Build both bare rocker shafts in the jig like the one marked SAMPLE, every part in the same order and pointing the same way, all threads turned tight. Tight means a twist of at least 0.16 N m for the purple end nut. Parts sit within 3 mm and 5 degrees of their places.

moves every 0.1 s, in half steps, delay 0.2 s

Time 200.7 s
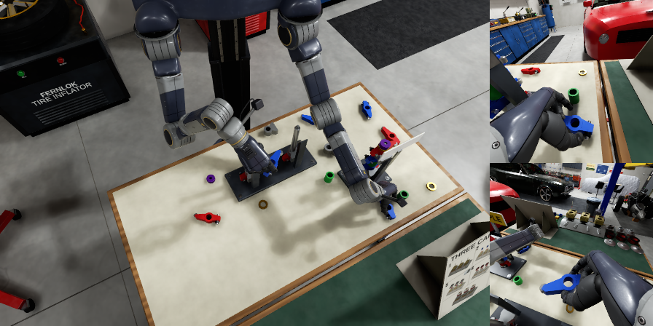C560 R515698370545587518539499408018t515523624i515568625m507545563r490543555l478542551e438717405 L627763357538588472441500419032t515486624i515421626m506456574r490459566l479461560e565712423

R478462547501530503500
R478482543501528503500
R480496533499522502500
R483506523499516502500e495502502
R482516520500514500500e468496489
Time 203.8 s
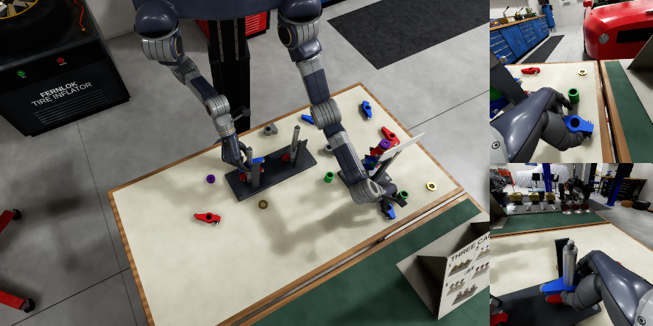C560 R498745389553584492485500401018t515524624i515568625m507545563r490543555l478542551e434717486 L627763357538588472441500419032t515486624i515421626m506456574r490459566l479461560e566712422

hold
hold
R499498502t500512497i502487497 L497510501t501496500i500505499
R499496502t500504499i501496499 L498524499499500497500t501495500
R499488502t500499500i500501500 L500526500t500495500i500505500
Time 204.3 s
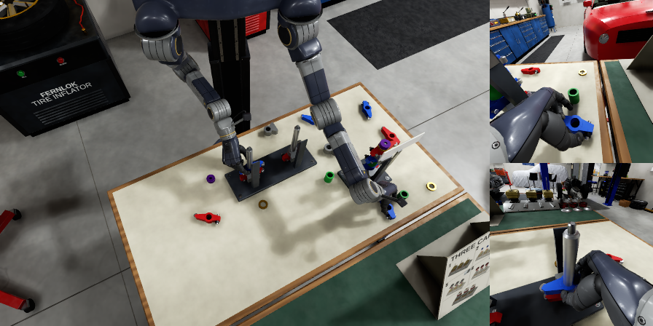C560 R498748389553585491483500401018t516524624i515569625m507545563r490543555l478542551e434717486 L627763357538588472441500419032t515485624i515421626m506456574r490459566l479461560e565712422

R497476501t500498500i500502500 L499520502t500496500i500504500
R495466502t501496500i500502500 L496510503t500496500i500504500
R489464504t500496500i500503500 Lt500496500i500505500
R473472510501502498500t500494500i500506500m500499505r500498504l500498504 Lt500496500
R457482517m500499506l500499503 Lt499500500i499500500
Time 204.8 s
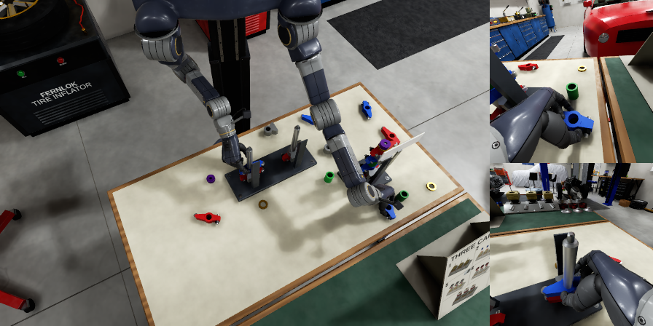C560 R498743389553585491483500401023t516521624i515572625m507545563r490543555l478542551e434717486 L627769357539588472441500419021t515478624i515428625m506456574r490459566l479461560e565712421

R438492524499504497500m500500506r500498507l501498506 Lt500494499i500506499r500500499l500500499
R421498527498506499500m499500506r500500504 Lt501487497i502513497m500500497r500500497l500500497
R408504527500506500500m499500505r500500502l500500503 Lt501483496i502517496
R399508521500506500500r500500502l500500502 L499496502m500500497r500500497l501500497
R396512504m500500502 L499486502t502483495i502517495m500500497r500500497
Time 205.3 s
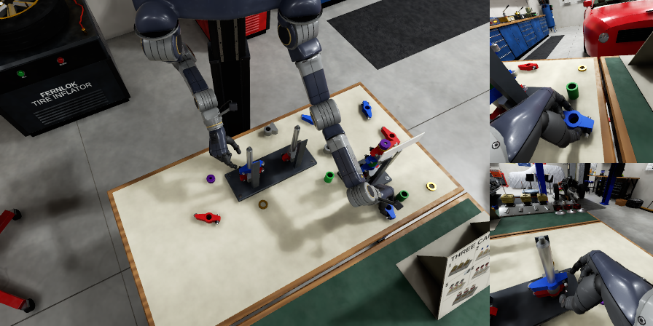C560 R482740394553584489479500402030t515516624i515577625m506544572r490541563l479539557e427706499 L627769357538588472441500419018t515476624i516431625m506456572r490459564l479461558e565712421

R395516483501504503500r500500502 L497476501m500500497l501499498
R399516461502502505500r500500502l501500501 L496466498t502483496m500500497r500500497l500500498e508500506
R402516445501502507500 L493458497500502500500m500500497l500500498e508500506
R411512431501500507500r500499501 L481452489500508500500
R420510427501498507500 L467446480500514500500m500500497r500499498l500499498
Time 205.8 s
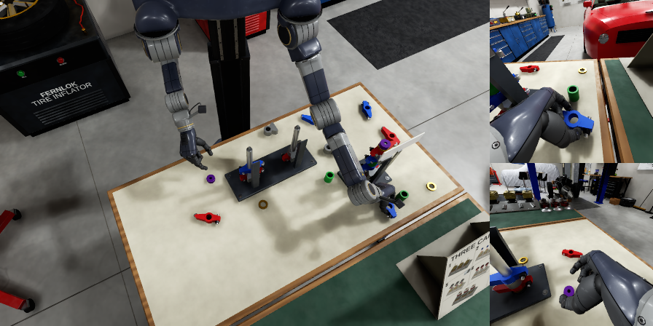C560 R455743390551585488477501403030t515515624i515578625m506544574r490541565l479539559e414706496 L627763357538588472441500419017t515476624i515431625m506456567r490460560l479460554e566712423

R435506432501498507500 L451430468499520497500
R451504446 L437418459499524497500
R466504464500500504500 L428412455498528499500m500499498r500499498l500499499
R479502479 L427408454498530499500
R490500493 L427408454498528499500
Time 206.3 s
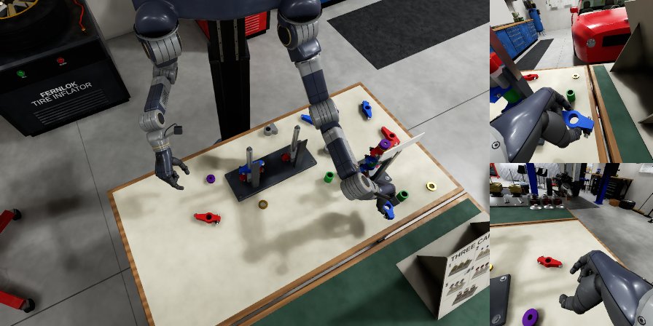C560 R437746372547587490479501402030t515515624i515578625m506544574r490540566l479539559e416719478 L615746348534588465428500431017t515476624i515431625m506456564r490459557l478459552e564713423

R496500500 L426410451498528499500e499478469
L424410451498530499500e501472465
R499500502 L423412452498530499500
L420414453498530499500
L418416454498532499500
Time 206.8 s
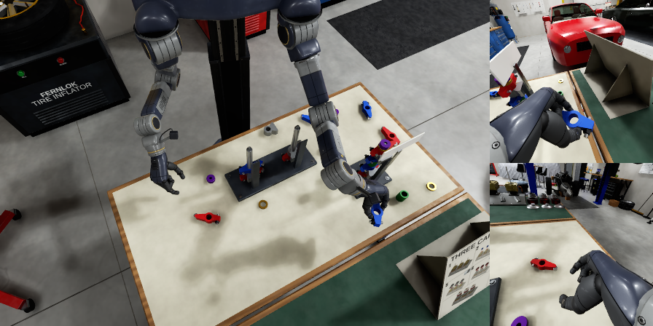C560 R436746370546588490479500402030t515515624i515578625m506544574r490540566l479539559e417720477 L594721334523587456411500453018t515476624i515431625m506455562r490458556l478459551e562707414

L412418456498532499500
L409422459498532499500
L405426462497532501500e479460459
L402430465497532501500e477458460
L399438470498530499500e471460464
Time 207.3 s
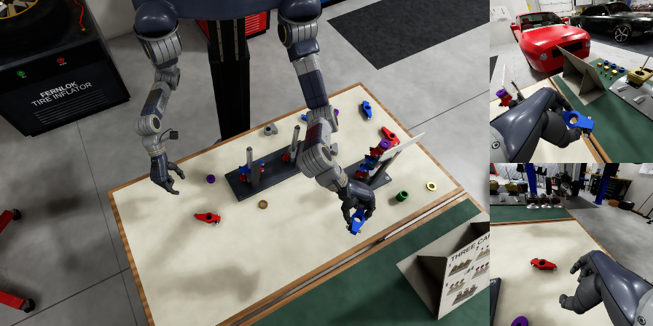C560 R436746370546588490479500402030t515515624i515578625m506544574r490540566l479539559e417720477 L572701322512586450402501479018t515476624i515431625m506455562r490458556l478459551e558700405

L399446474500530500500
L412458480500526500500
L428470488499520502500
L450480494499514502500
L472488498500510500500
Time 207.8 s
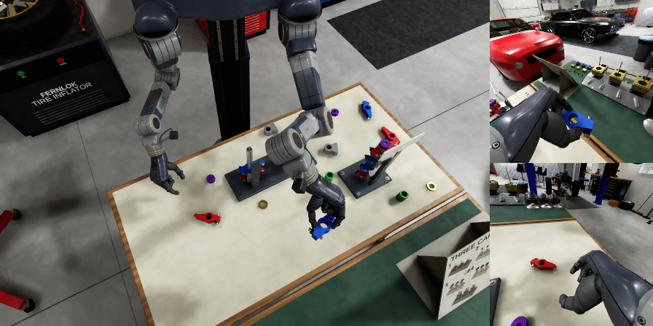C560 R435746370546588490479500402030t515515624i515578625m506544574r490540566l479539559e417720477 L543685313497586449400501508018t515476624i515431625m506455562r490458556l478459551e549689395

L488494501
hold
hold
hold
hold
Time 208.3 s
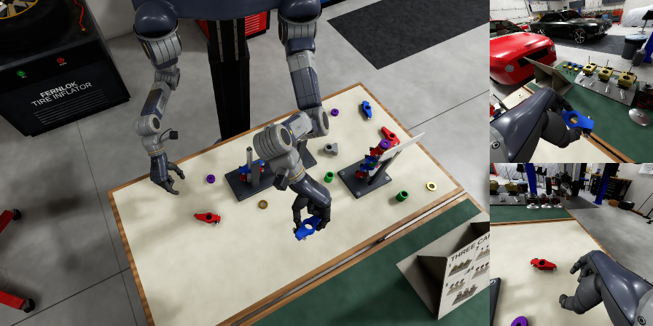C560 R435746370546588490479500402030t515515624i515578625m506544574r490540566l479539559e417720477 L537683312493586449401501514018t515476624i515431625m506455562r490458556l478459551e547688394

hold
L503498504
R502500501
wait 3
L500498504 B498502502
B492506506
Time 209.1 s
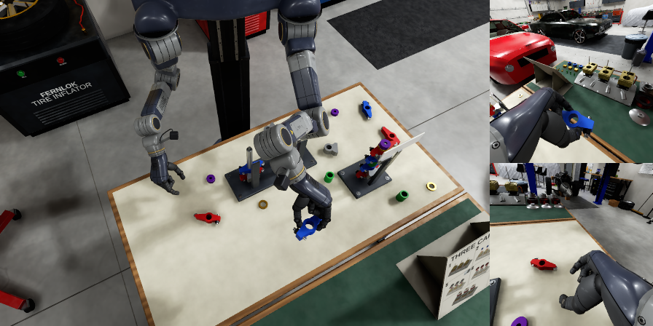C560 R436746370546588490479500402030t515515624i515578625m506544574r490540566l479539559e417720477 L537683312493586449401501514018t515476624i515431625m506455562r490458556l478459551e547688394

B483513513
L506496510497500501500 B474520520
B466526526
Lt503482496r499499500l500500499 B459531531
B454534535
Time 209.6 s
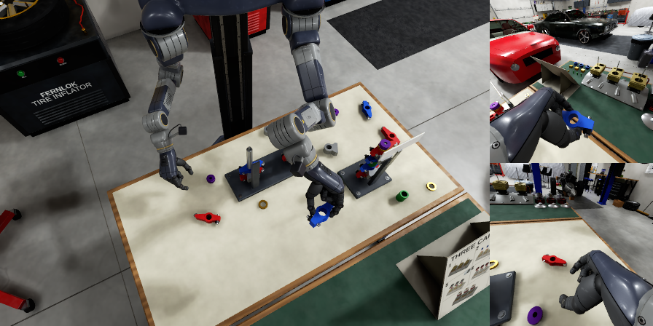C560 R448747379547588493485501401030t515515624i515578625m506544574r490540566l479539559e423720485 L553684327496586448400501508018t515476624i515431625m506455562r490458556l478459551e558689410

B450537538
R499500502 B448538539
B447539540
B448538540
B450537538
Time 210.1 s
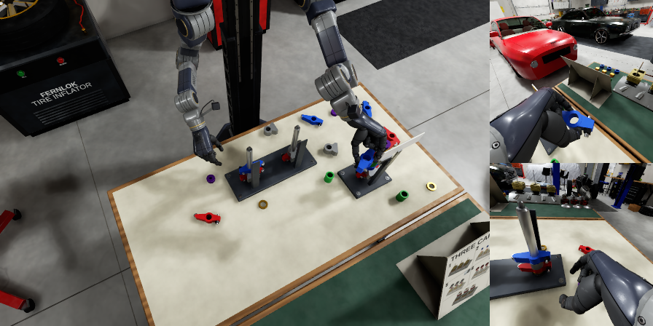C560 R477746406547588500499500400030t515515624i515578625m506544574r490540566l479539559e436720507 L588684370504585448400501494018t516476624i515431625m506455562r490457556l478459551e581688452

B455534534
B461529530
B468524525
B475519519
B484513512
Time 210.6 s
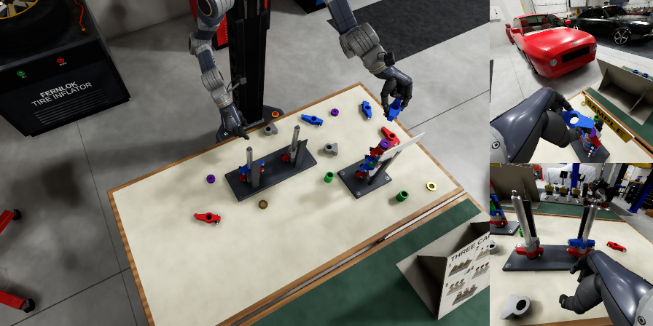C560 R497746431547588505511500401030t515515624i515578625m506544574r490540566l479539559e445720524 L612683408509585449402500482018t516476624i515431625m506455562r490457556l478459551e594688485

B493505506
hold
hold
L496498498
hold
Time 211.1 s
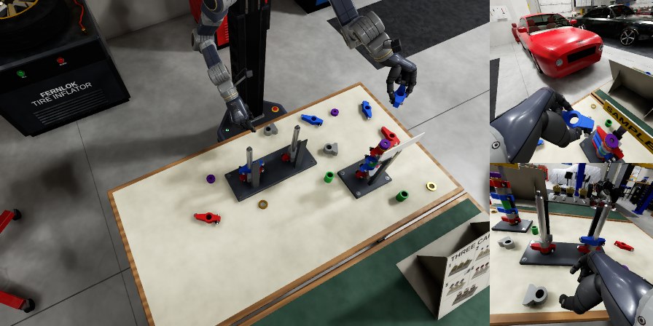C560 R502747437547588507514500401030t515515624i515578625m506544574r490540566l479539559e447720531 L617684417511586449402500479018t516476624i515431625m506455562r490457556l478459551e598688498

hold
hold
hold
hold
hold
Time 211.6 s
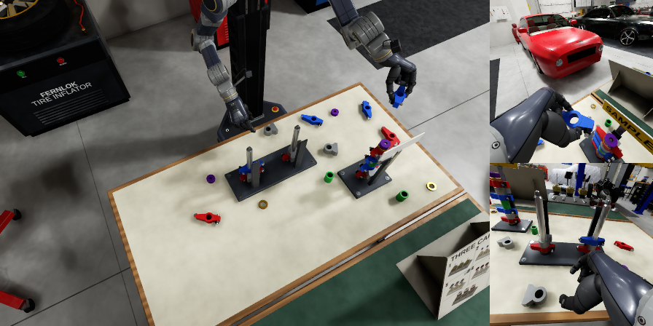C560 R502746437547588507514500401030t515515624i515578625m506544574r490540566l479539559e447720531 L617683418511585449402501479018t516476624i515431625m506455562r490457556l478459551e598688498

L489498499500504500500
L475498497499508502500
L450500489499514502500
L428504484500518500500
L404512479503526499500
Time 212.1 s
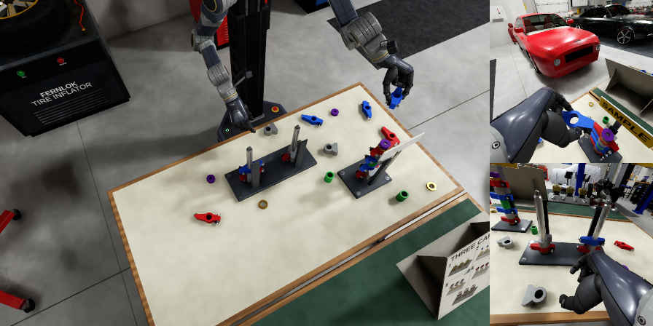C560 R502746437547588507514500401030t515515624i515578625m506544574r490540566l479539559e447720531 L613684417509585449401500483018t516476624i515431625m506455562r490457556l478459551e597688498

L386518479503532499500
L376524486503532499500e464512492
L375530492504532500500e465512494
L377538497504532500500e461516497
L378542500504532500500e460520501
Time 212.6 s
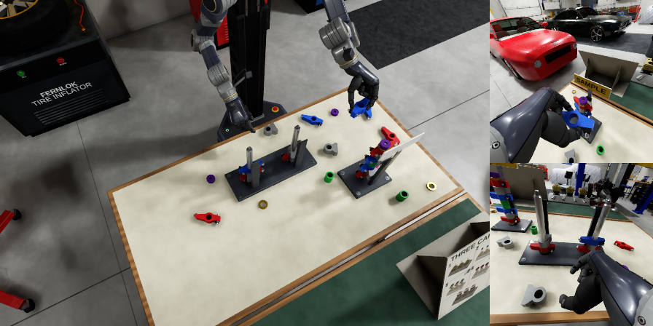C560 R502747437547588507514500401030t515515624i515578625m506544574r490540566l479539559e447720531 L580690411494587451401501513018t516476624i515431625m506455562r490457556l478459551e586692495

L381544503504532500500e462518502
L387546504504530500500t501483496
L405542504504524500500
L425538504503520499500
L454528505500514500500
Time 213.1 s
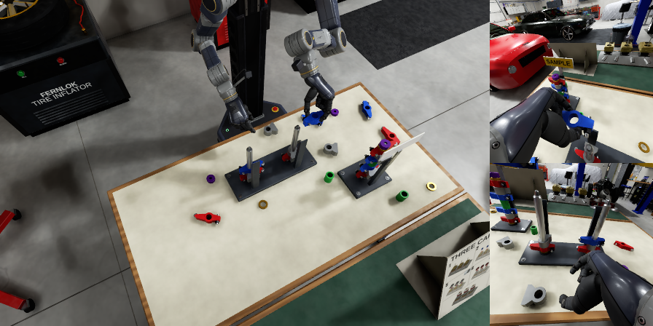C560 R502747437547588507514500401030t515515624i515578625m506544574r490540566l479539559e447720531 L549703410482589458408500539018t515476624i515431625m506455562r490457556l478459551e575696495

L478520505500506500500
L494510504500502500500
hold
hold
L501496503
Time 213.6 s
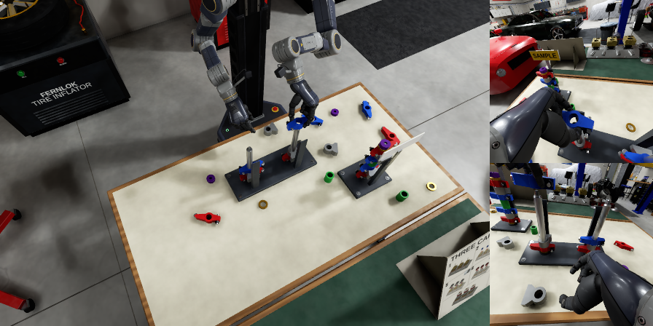C560 R502747437547588507514500401030t515515624i515578625m506544574r490540566l479539559e447720531 L541708410480590460411500545018t515476624i515431625m506455562r490457556l478459551e573698496

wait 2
L501508507503498499500
L500518509505494498500
L499526506
L498528504
L501534503
L503540504
